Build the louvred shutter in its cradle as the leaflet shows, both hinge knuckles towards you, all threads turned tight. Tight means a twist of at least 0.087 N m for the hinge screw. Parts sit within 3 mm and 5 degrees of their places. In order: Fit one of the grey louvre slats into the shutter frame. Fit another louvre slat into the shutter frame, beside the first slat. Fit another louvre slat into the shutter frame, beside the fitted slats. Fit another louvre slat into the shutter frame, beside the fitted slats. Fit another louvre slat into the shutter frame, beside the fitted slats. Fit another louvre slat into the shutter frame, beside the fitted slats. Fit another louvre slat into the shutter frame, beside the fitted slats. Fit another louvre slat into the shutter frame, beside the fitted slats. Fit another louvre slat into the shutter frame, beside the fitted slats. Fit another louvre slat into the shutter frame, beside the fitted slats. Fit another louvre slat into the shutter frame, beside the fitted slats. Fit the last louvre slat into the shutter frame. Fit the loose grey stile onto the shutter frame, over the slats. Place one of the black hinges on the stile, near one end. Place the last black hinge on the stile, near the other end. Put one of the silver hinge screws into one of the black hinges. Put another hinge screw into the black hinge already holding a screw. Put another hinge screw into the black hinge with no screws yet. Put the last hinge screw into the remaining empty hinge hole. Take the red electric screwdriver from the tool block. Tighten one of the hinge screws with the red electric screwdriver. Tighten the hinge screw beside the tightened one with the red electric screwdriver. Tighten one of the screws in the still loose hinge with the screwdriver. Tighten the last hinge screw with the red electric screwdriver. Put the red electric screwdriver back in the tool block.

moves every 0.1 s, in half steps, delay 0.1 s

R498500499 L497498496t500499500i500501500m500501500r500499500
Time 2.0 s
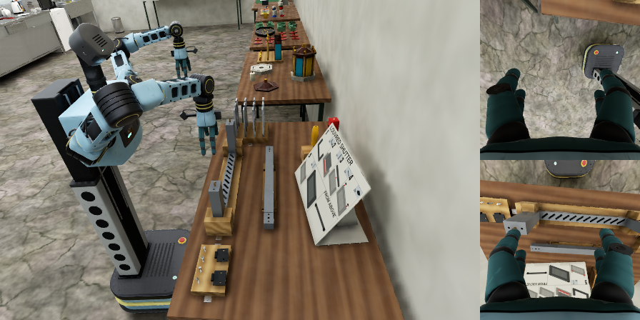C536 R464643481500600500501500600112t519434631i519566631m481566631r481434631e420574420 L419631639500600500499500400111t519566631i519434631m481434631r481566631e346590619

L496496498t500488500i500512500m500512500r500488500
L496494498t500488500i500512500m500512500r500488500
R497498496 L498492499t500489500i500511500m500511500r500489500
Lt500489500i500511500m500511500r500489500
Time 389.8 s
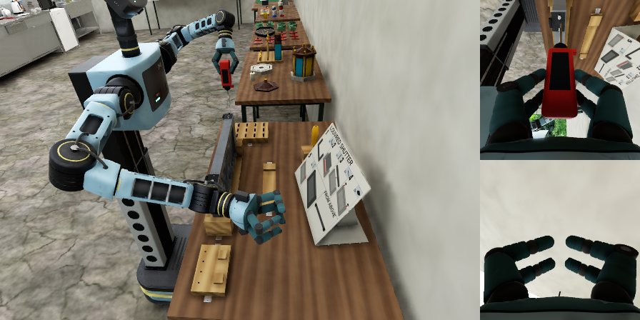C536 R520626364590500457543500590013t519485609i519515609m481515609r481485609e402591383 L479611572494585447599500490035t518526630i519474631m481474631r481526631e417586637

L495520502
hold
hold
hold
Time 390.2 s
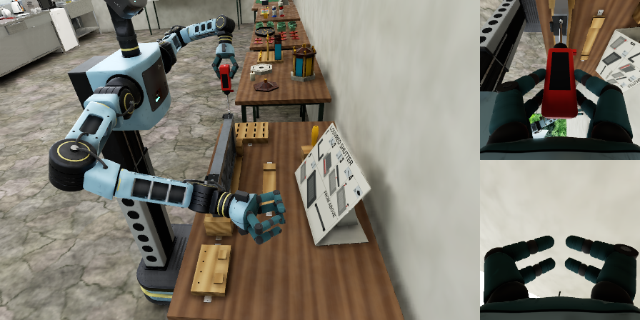C536 R520626364590500457543500590013t519485609i519515609m481515609r481485609e402591383 L478614572493584447599501490035t518526630i519474631m481474631r481526631e417586637

L497498501
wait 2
L497500501
L497504501
L497508501
L497510501
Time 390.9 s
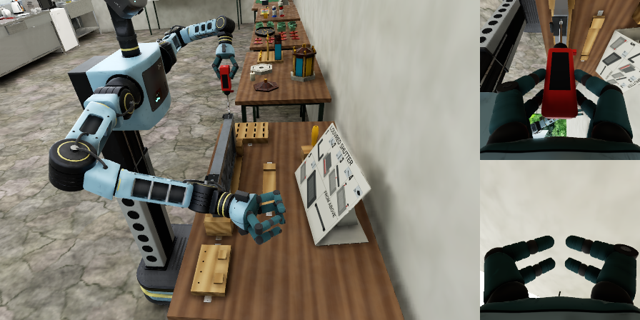C536 R520626364590500457543500590013t519485609i519515609m481515609r481485609e402591383 L478615572493584447599501490035t518526630i519474631m481474631r481526631e416586637

L497510501
L497508501
L497506501
hold
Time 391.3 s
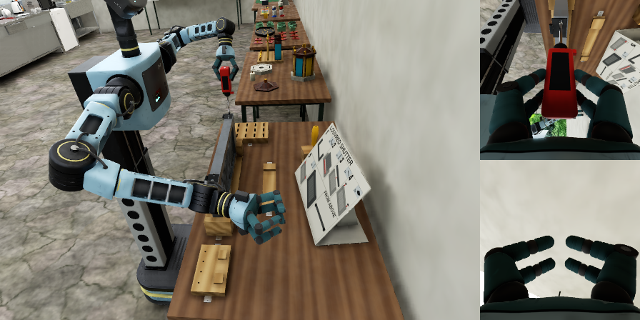C536 R520626364590500457543500590013t519485609i519515609m481515609r481485609e402591383 L478617573494584447599501490035t518526630i519474631m481474631r481526631e416586637

L499506502
L499506502500500500500
L499506502
hold
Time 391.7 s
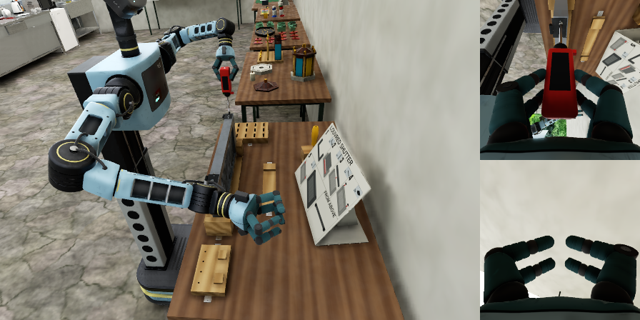C536 R519626364590500457543500590013t519485609i519515609m481515609r481485609e402591383 L479617573494584447599501490035t518526630i519474631m481474631r481526631e416586637

L497506501
hold
L497508501
hold
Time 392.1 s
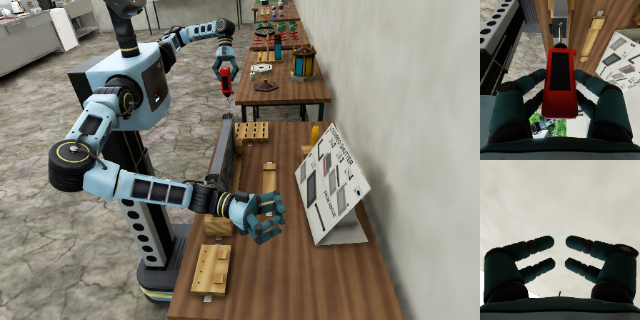C536 R519626364590500457543500590013t519485609i519515609m481515609r481485609e402591383 L479617572494584446599501490035t518526630i519474631m481474631r481526631e416586637

hold
L497508501
hold
hold
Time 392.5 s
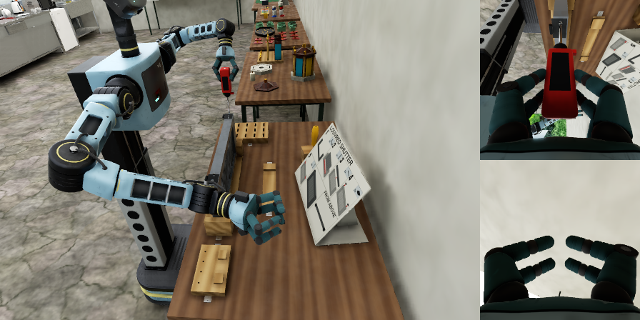C536 R519626364590500457543500590013t519485609i519515609m481515609r481485609e402591383 L478617572494584446599501490035t518526630i519474631m481474631r481526631e416586637

L497508501
hold
L497508501
L499508502
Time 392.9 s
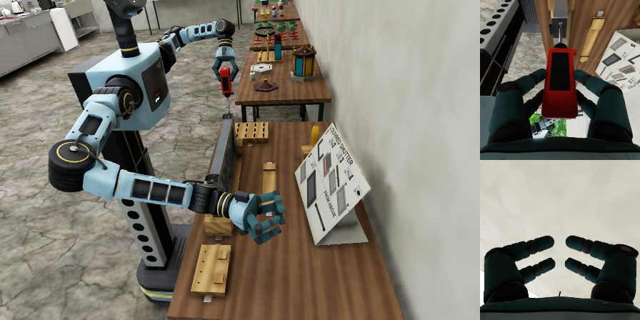C536 R519626364590500457543500590013t519485609i519515609m481515609r481485609e402591383 L478618572494584446599501490035t518526630i519474631m481474631r481526631e416586637

L499508502
L499508502
L497508501
L497510501
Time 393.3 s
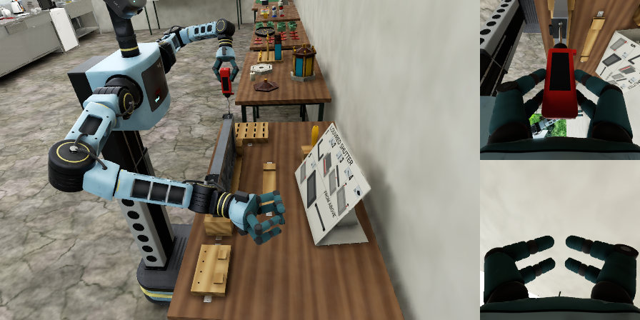C536 R519626364590500457543500590013t519485609i519515609m481515609r481485609e402591383 L479618573494584446599501490035t518526630i519474631m481474631r481526631e416586637

hold
hold
hold
hold
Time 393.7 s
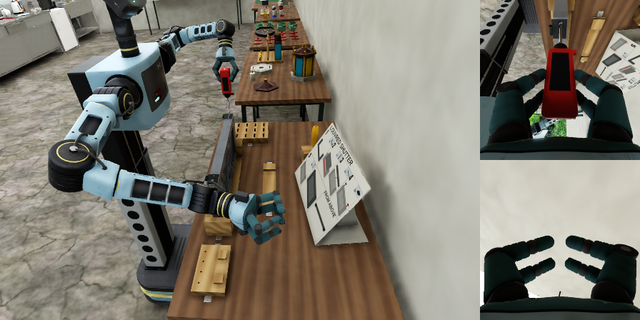C536 R519626364590500457543500590013t519485609i519515609m481515609r481485609e402591383 L478618572494584446599501490035t518526630i519474631m481474631r481526631e415586637

hold
hold
hold
hold
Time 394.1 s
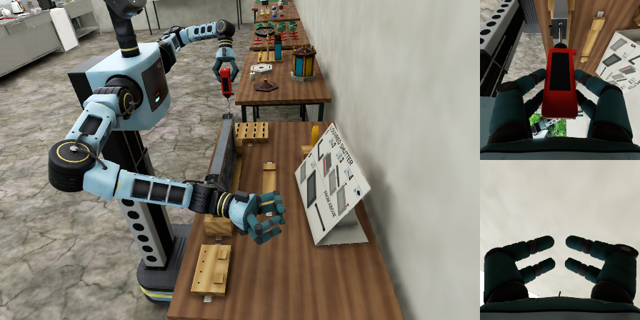C536 R519626364590500457543500590013t519485609i519515609m481515609r481485609e402591383 L478619573494584446599501490035t518526630i519474631m481474631r481526631e415586637

hold
hold
hold
hold
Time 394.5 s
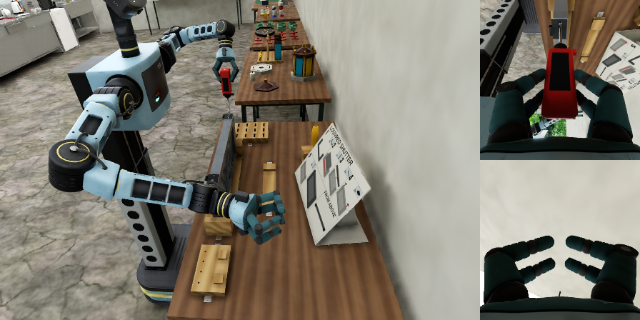C536 R520626364590500457543500590013t519485609i519515609m481515609r481485609e402591383 L478619573494584446600501490035t518526630i519474631m481474631r481526631e415586637

L497506501
hold
hold
Lt501480494r500467485
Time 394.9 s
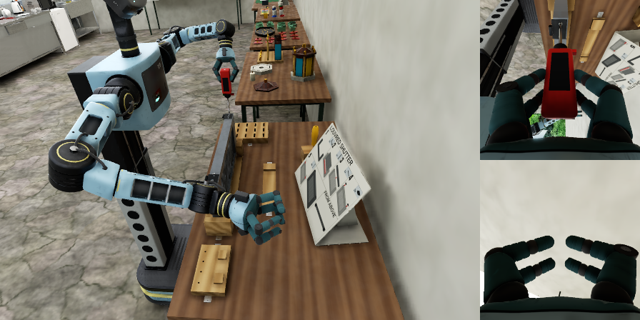C536 R520626364590500457543500590013t519485609i519515609m481515609r481485609e402591383 L479619573494584446600501491035t518525630i519474631m481474631r481526631e415586637

hold
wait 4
L497502501
L497498501500502500500
L497496501500490500500
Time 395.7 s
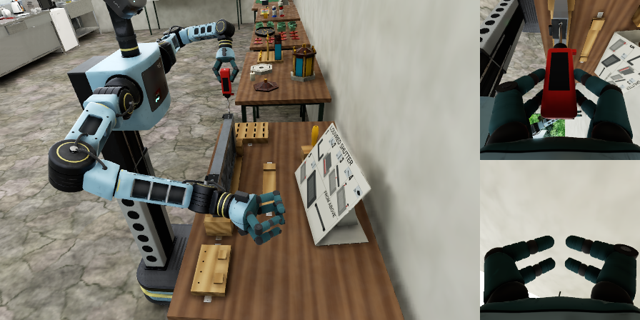C536 R519626364590500457543500590013t519485609i519515609m481515609r481485609e402591383 L479619573495584446600501491035t519525630i519473631m481474631r481526630e415586637

L496496500500478500500
L496488500500478500500
L496480500
L496464498500502500500
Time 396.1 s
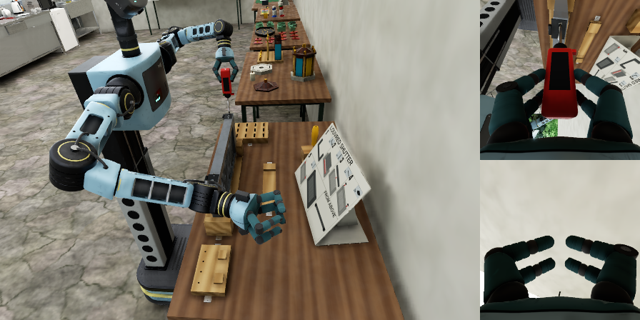C536 R520626364590500457543500590013t519485609i519515609m481515609r481485609e402591383 L479618573499584446600501501035t519526630i519474631m481474631r481526630e412587637

L498454495500512500500
L497456474500520500500
L495468455500524500500
L494488448500520500500
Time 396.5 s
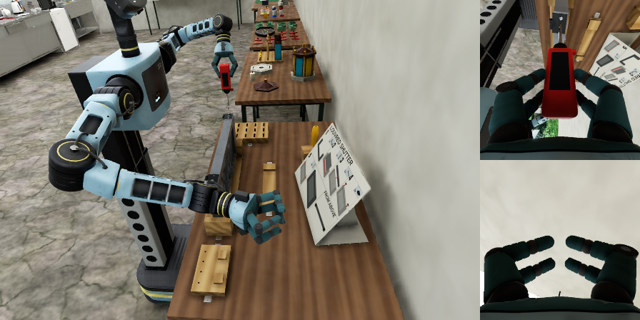C536 R520626364590500457543500590013t519485609i519515609m481515609r481485609e402591383 L478612571497584446600501497035t519526630i519474631m481474631r481526630e416586637

L494500457498516499500
L494504475
hold
L496500500
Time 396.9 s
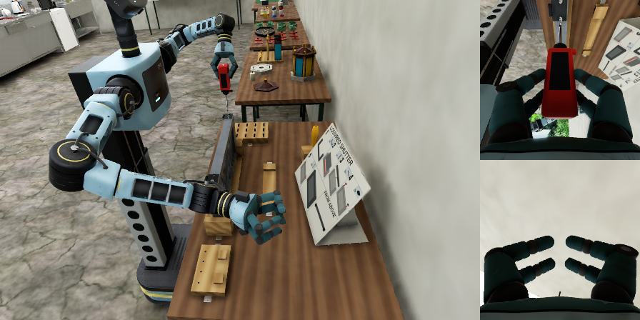C536 R520626364590500457543500590013t519485609i519515609m481515609r481485609e402591383 L478611563492584447599501486035t519526630i519474631m481474631r481526631e423585637

hold
hold
hold
hold
L497506501501500498500
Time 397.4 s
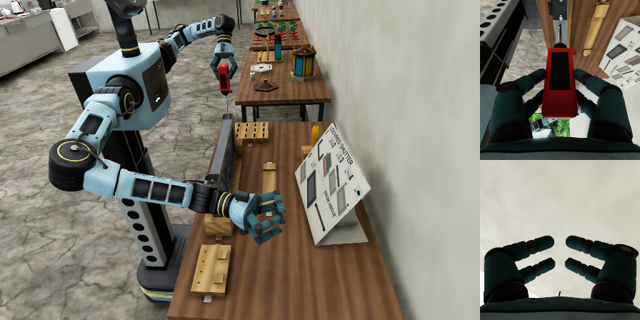C536 R520626364590500457543500590013t519485609i519515609m481515609r481485609e402591383 L478611563492584446599501486035t519526630i519474631m481474631r481526630e423585637

L498514504
L498518504
L498514504501500498500
hold
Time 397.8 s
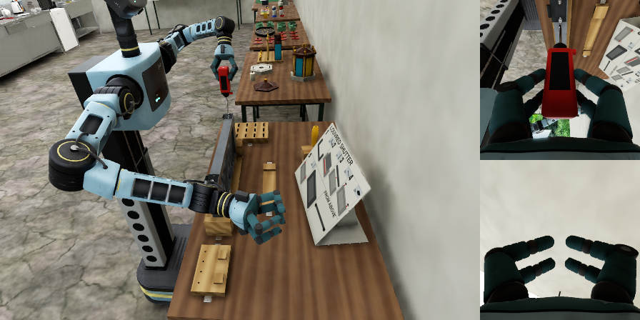C536 R520626364590500457543500590013t519485609i519515609m481515609r481485609e402591383 L478614564492584447599500486035t519526630i519474631m481474631r481526631e422585637

L497502501
hold
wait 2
L497500501
L497504501
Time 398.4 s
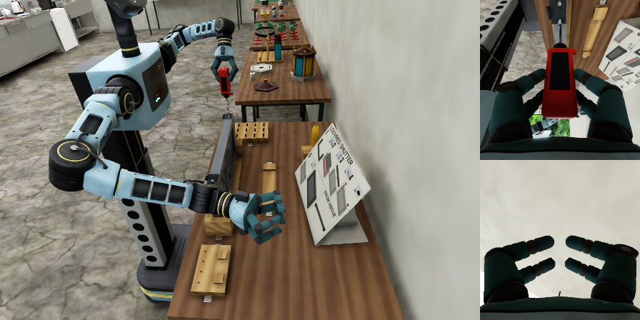C536 R520626364590500457543500590013t519485609i519515609m481515609r481485609e402591383 L478614564493585447599500486035t519526630i519474631m481474631r481526631e421585637

L497508501
L497510501
L497508501
L497508501
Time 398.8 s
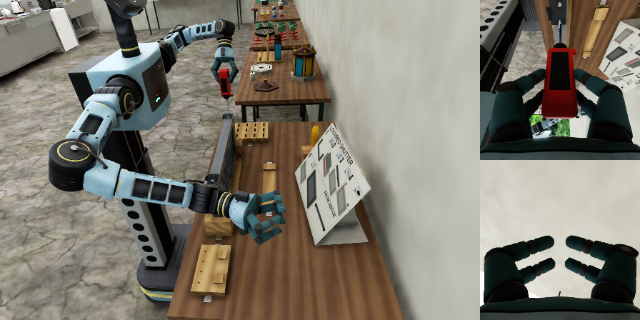C536 R520626364590500457543500590013t519485609i519515609m481515609r481485609e402591383 L478616564493584447599500486035t519526630i519474631m481474631r481526631e421585637

hold
L497504501
hold
L499506502
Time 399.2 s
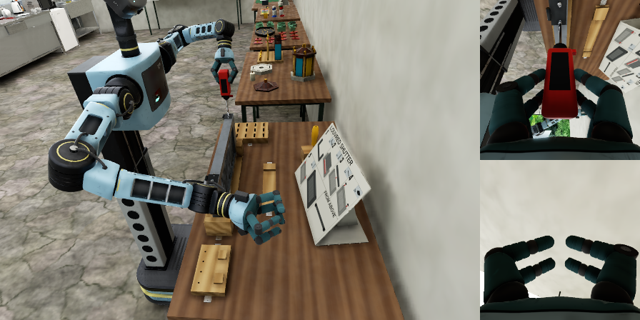C536 R519626364590500457543500590013t519485609i519515609m481515609r481485609e402591383 L478617563493584447599500486035t519526630i519474631m481474631r481526630e421585637

hold
hold
hold
L497506501
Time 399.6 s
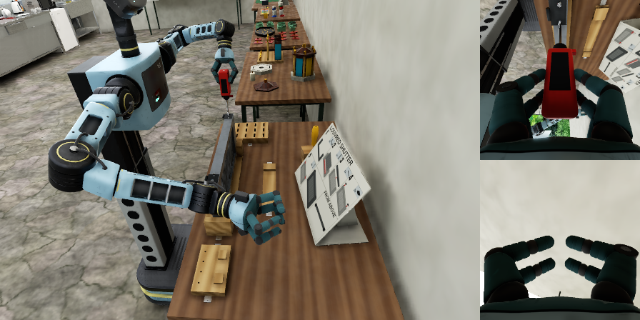C536 R519626364590500457543500590013t519485609i519515609m481515609r481485609e402591383 L478617563493584447599500486035t519526630i519474631m481474631r481526630e421585637

L497508501
hold
hold
L498508504
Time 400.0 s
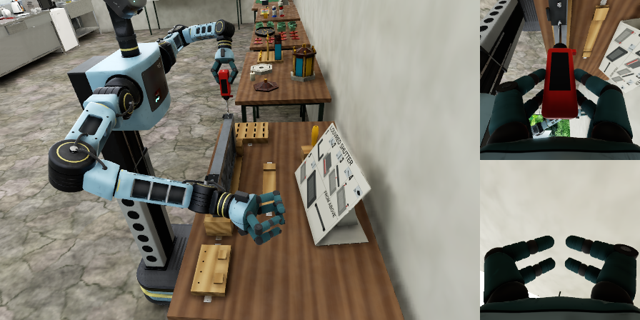C536 R519626364590500457543500590013t519485609i519515609m481515609r481485609e402591383 L478617563493584447599500486035t519526630i519474631m481474631r481526630e421585637

hold
L499508502
L497508501
L497508501
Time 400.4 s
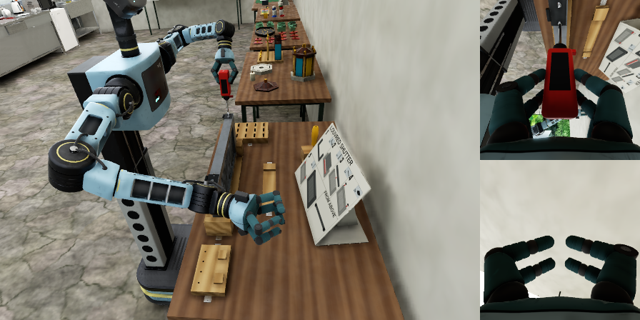C536 R519626364590500457543500590013t519485609i519515609m481515609r481485609e402591383 L478617564493584447599500486035t519526630i519474631m481474631r481526630e421585637

hold
L497510501t499480494i501534485m501533485r501467485
Li501534485m501533485r501467485
Li501534485m501533485r501467485
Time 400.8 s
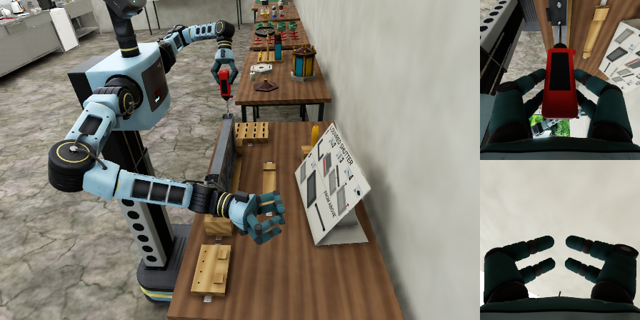C536 R519626364590500457543500590013t519485609i519515609m481515609r481485609e402591383 L478618563493584447599500486035t519526630i519474631m481474631r481526630e421585637

L499508502i501534485m501533485r501467485
L499508502i501533485m501533485r501467485
L499510502i501533485m501533485r501467485
Li501533485m501533485r501467485
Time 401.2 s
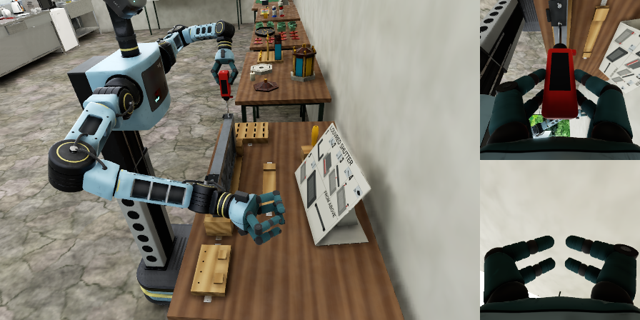C536 R519626364590500457543500590013t519485609i519515609m481515609r481485609e402591383 L478618564493584447599500486035t518526630i519474631m481474631r481526630e421585637

hold
hold
hold
hold
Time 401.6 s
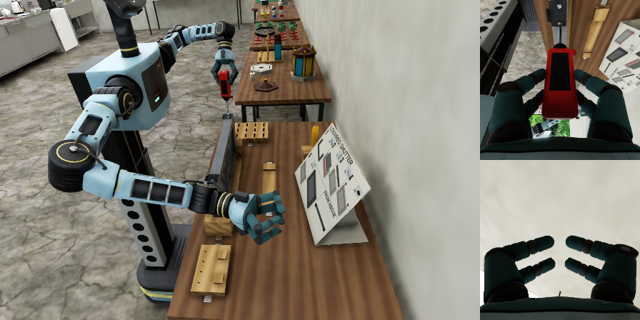C536 R519626364590500457543500590013t519485609i519515609m481515609r481485609e402591383 L478618564493584447599500486035t518526630i519474631m481474631r481526630e421585637

L497508501
hold
hold
hold
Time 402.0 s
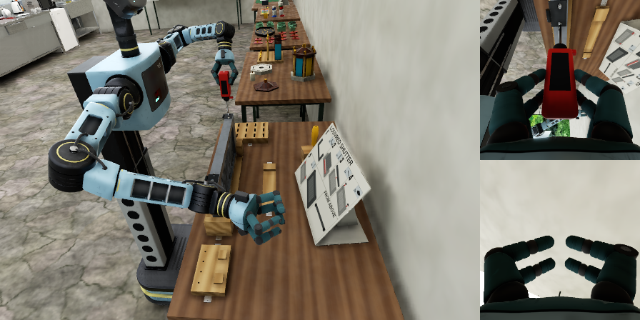C536 R519626364590500457543500590013t519485609i519515609m481515609r481485609e402591383 L478618564493584447599500486035t518526630i519474631m481474631r481526630e421585637

hold
hold
hold
hold
